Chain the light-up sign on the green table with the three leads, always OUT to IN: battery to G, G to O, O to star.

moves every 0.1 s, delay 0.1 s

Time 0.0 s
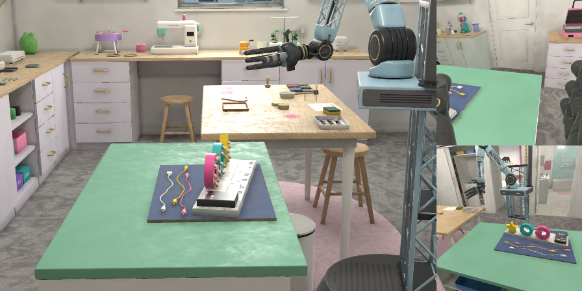C515 R533580891406510468469512594152t500408676i530590678m500590678r470590678e633463906

hold
Ri500503499r500503499
Ri500513494r500513494
Ri500520490r500520490
Ri500528483r500528483
Ri500521485r500521485
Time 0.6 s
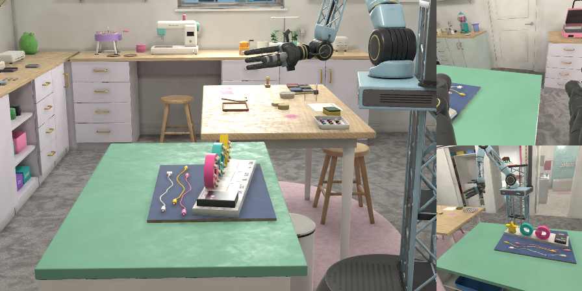C515 R533580891406510468469512594152t500408676i530606671m500590678r470606671e633463906

Ri500511491r500511491
Ri500505496r500505496
hold
Ri500507494r500507494
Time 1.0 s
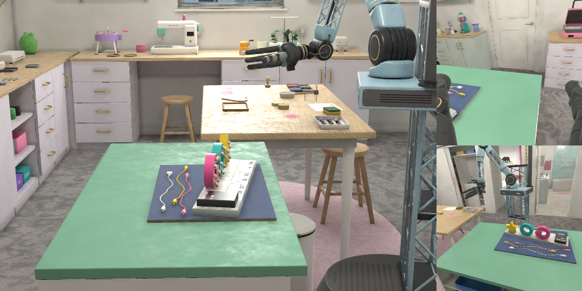C515 R533580891406510468469512594152t500407676i530619662m500590678r470619662e633463906

R497502496502500499500t500504500m500497500
R493505489506500497500t500507500m500493500
R487508480511499494500t500510500m500490500
R483510474515499492500t500510500m500490500
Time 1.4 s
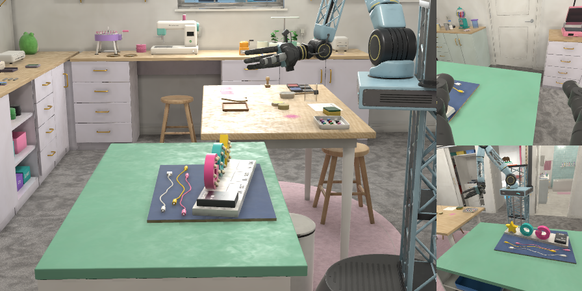C515 R532582888406514468469508595148t500413676i530624657m500585679r470624657e632462904

R480513469517499491500t500510499m500490499
R477515466519498489500t500508499m500490499
R476516464520497488500t500507500m500490500
R476515463521496488500t500506500m500490500
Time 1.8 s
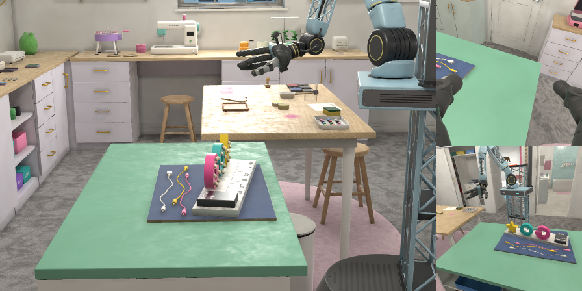C515 R523588876410533472467489594123t500424676i530625657m500571678r470625657e624456892

R477515465519496488500t500507500m500489500e483487461
R478513468518496489500t500507500m500488500e487490468
R480513470516495489500t500508499m500488500e487492471
R481512472515495490500t500508499m500489500e485494472
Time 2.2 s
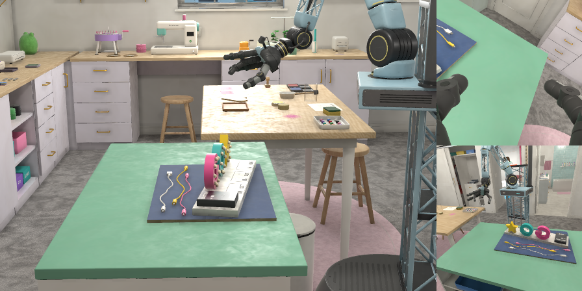C515 R514594862418553478458471586103t500431676i530625657m500558678r470625657e617451877

R481511474514495490500t500509500m500489497e483495472
R483510475513495491500t500509500m500489492e483496473
R485509477511495492500t500509500m500489487e484498475
R486509479510496492500t500509500m500490485e485500477
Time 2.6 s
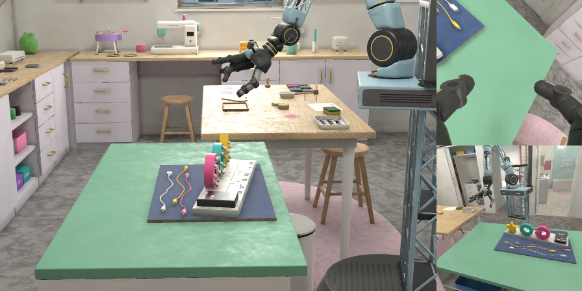C515 R507600851428567483447462575075t500442676i530625657m500541670r470625657e608449865

R486509482510496492500t500509499m500490490
R487508481509496493500t500510495m500490495
R488508482508496494500t500511490m500489499
R489507483508496494500t500511486m500495500
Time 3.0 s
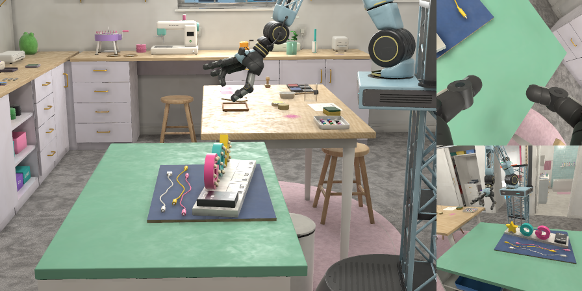C515 R501603843436576488439458567050t500455671i530625657m500528660r470625657e602450856

R489506485508496494500t500511486m500495500
R489507484507496493500t500510491m500497500
R489507484507496494500t500508496
R488507484507496494500t500506500
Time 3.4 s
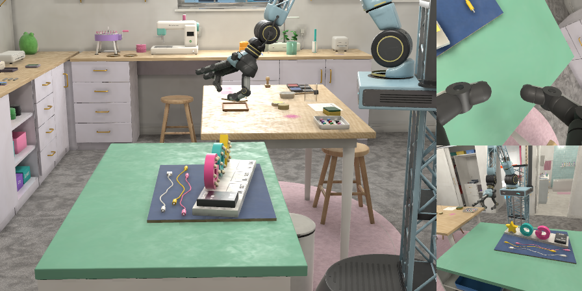C515 R498606838442581492432458560033t500467658i530625657m500524660r470625657e598450848

R488506483506496495500t500505501
R488506482506496494500t500506501
R488507482506495494500t500503499i500499501m500496498r500499501
R484509475507494493500t500501500i500500499m500499500r500500499
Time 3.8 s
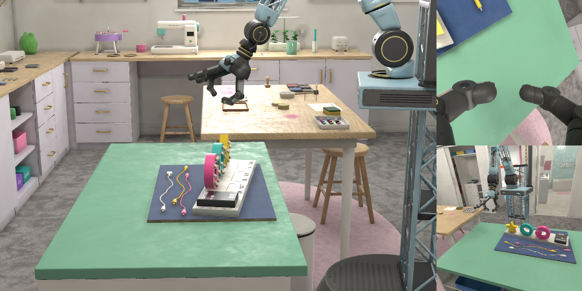C515 R493609830450587496424459551025t500474658i530625657m500522660r470625657e591453836

R479512470508493492500m500499500e477514472
R475514464509492491500t500501500m500502501e472517479
R474514463509492490500t500502500i500503497r500503497e469520491
R474513462509492490500i500503497r500503497e466523501
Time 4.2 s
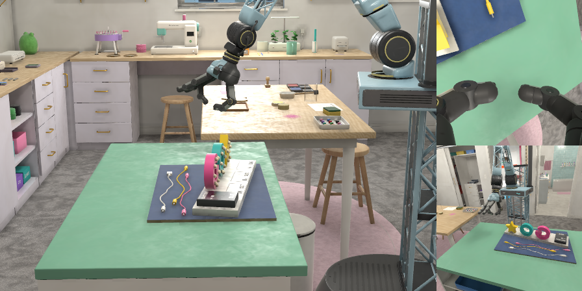C515 R484615816462592502415464538025t500474658i530620661m500522660r470620661e580459828

R474513462508492491500i500503497r500503497
R473513461507491491500
R473513461506491490500i500503497r500503497
R473514462506491490500i500503497r500503497
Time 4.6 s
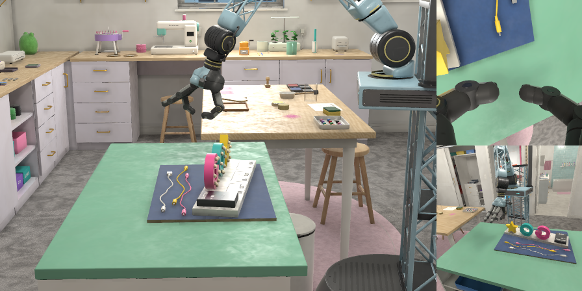C515 R475619803472596507408472526024t500475658i530619662m500523660r470619662e570467828

R473514462506491490500i500503497r500503497e465537484
R474514461506491490500i500503497r500503497e466539480
R474514460505491490500i500504496r500504496e466543479
R475515463505491490500e466547486
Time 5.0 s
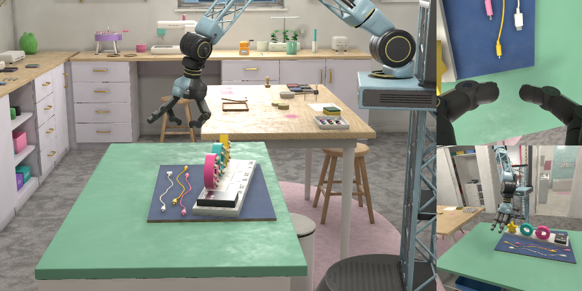C515 R465625787486598513402484512024t500475658i530616665m500523660r470616665e555482823

R476516466504492491500i500506495r500506495e467551489
R480518472504493492500
R484520478503494494500e477543489
R489523486502496496500i500505496r500505496e482537496
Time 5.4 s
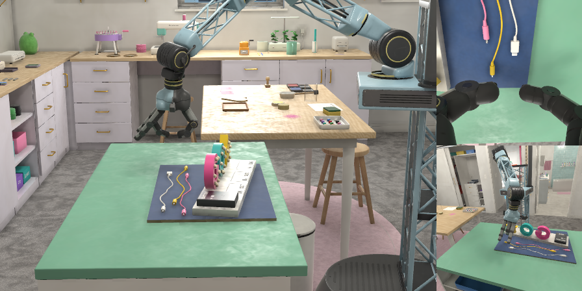C515 R455633774498598519400498500024t500475658i530618663m500523660r470618663e540506816

R493525493i500505496r500505496e486529500
R497526500500499500500i500505496r500505496
R499522501i500504496r500504496
R500519503i500503497
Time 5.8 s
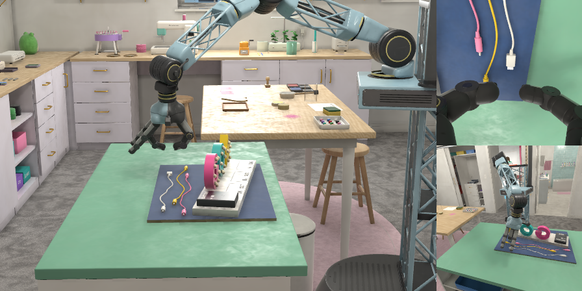C515 R453642772499598519400500498024t500475658i530622659m500523660r470622659e536515816

R500516503
R500510501
R501504500500500500500
R500499500
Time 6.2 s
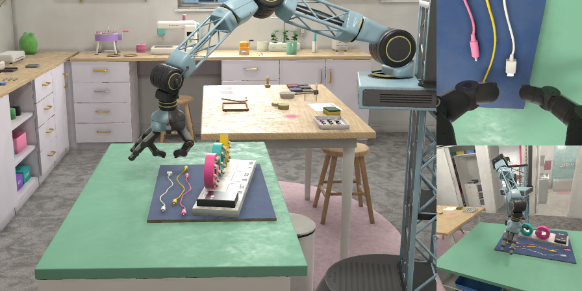C515 R454647773499598519400500497024t500475658i530625657m500523660r470624657e535518816

hold
hold
R500506500503500500500
R499514500507500500500
R499524498511500500500
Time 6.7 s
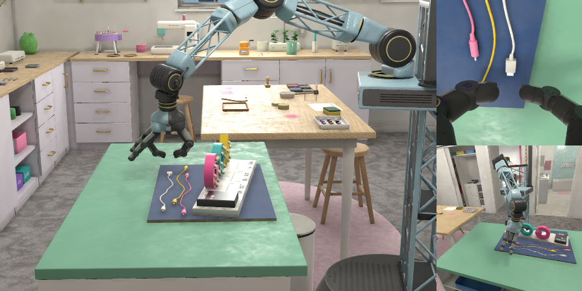C515 R453648773499598522400500497024t500475658i530625657m500523660r470624657e535519815

R498527498513501500500e497530463
R498526498515500501500
R499523497516500501500
R500517497515500501500
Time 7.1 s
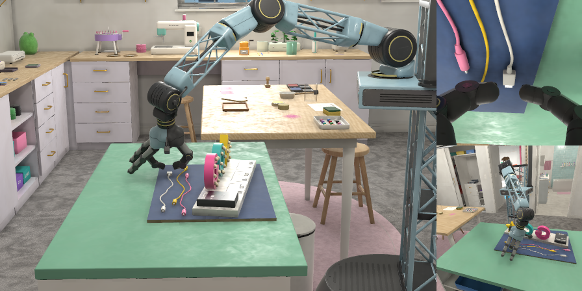C515 R453658773499592539400500498024t500475658i530625657m500523660r470624657e534530802

R500511499512500501500
R500504499507500501500
hold
hold
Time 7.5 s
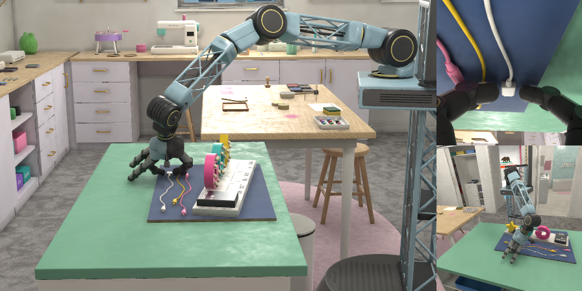C515 R453662772499586551400499499024t500475658i530625657m500523660r470624657e534540792

Rt500502500m500498500
Rt500505500m500495500
hold
Rt500504500m500495500
Rt500503500m500495500
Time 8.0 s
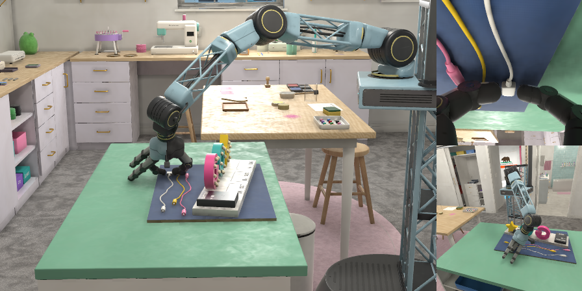C515 R453662772499586551400499498016t500479658i530625657m500518660r470624657e534540791

Rt500503500m500495500
Rt500499499m500499499
Rt500501498i500498502m500496497r500498502
Rt500503498i500496504m500494497r500496504
Ri500495505m500495498r500495504
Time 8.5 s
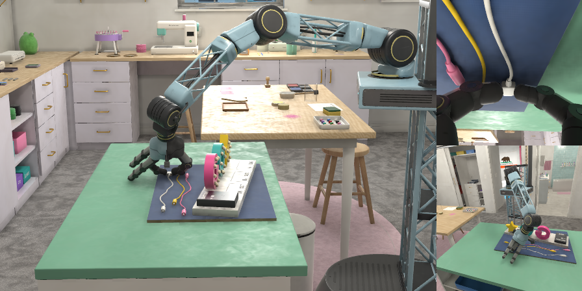C515 R453662772499586551400499498011t500480658i530624658m500515659r470624658e534540791

Ri500497503
Rt500504499m500495498r500498502
Rt500504498m500494497r500497502
Rt500505498i500498501m500493497r500496503
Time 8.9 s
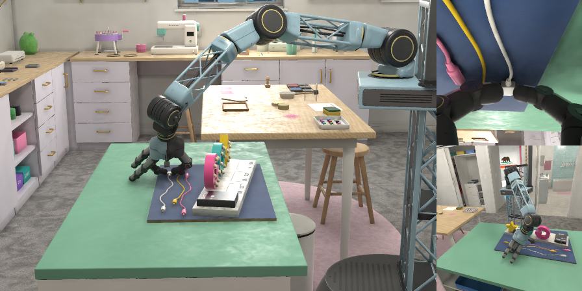C515 R453662772498586551400499498011t500481658i530621660m500515660r470619661e534540791

R500498501m500492497r500497502
R499494500t500506497i500499501m500491496r500498502
R499486499500501500500m500490495
R500478495500502502500t500507497i500502498m500489495r500497502
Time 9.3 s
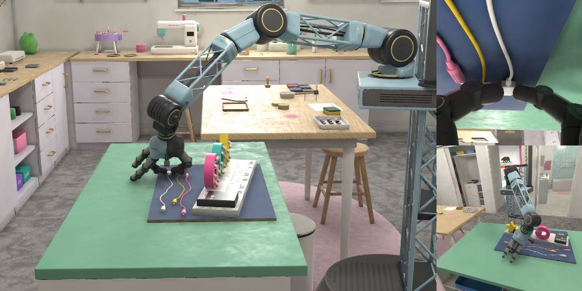C515 R452661772498586551400499498010t500481658i530616664m500515660r470616664e535539792

R500467491499503505500t500508496i500500499m500488494r500498501
R501459486498505508500i500497502r500497502e511465495
R504454481497507511500t500509495i500492506m500486493r500494504e515458493
R509452475497510513500m500486492r500492505e521454490
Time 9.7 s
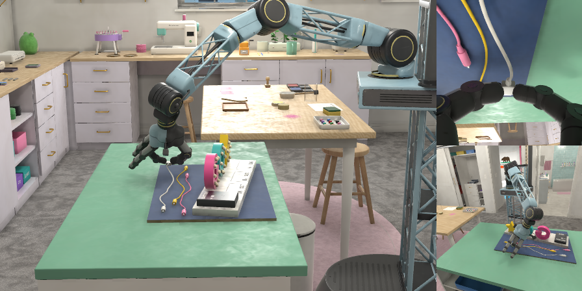C515 R452649769495587550400493503010t500481658i530616664m500515660r470613666e537530791

R515454470495512517500t500510495i500492505m500485492
R521459467494514520500i500497502m500484491r500496502
R529467464492516522500t500511494
R533473463490517523500i500499501m500483490r500501500
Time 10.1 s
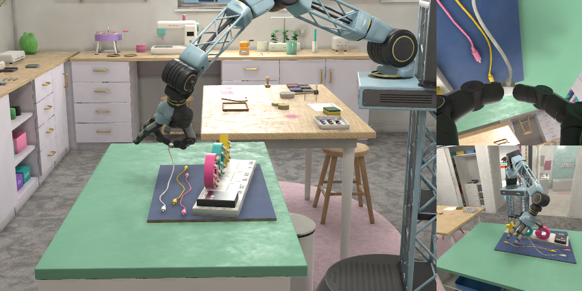C515 R457632758483587546406471519010t500481658i530608670m500515661r470605671e546510787

R536479464489517523500t500512493i500500499m500482489r500502499
R536482465488517523500i500501499r500502499e542462474
R535484465487516522500i500501499m500481489e544467471
R534486465486516521500t500513492i500499500m500480488e543473472
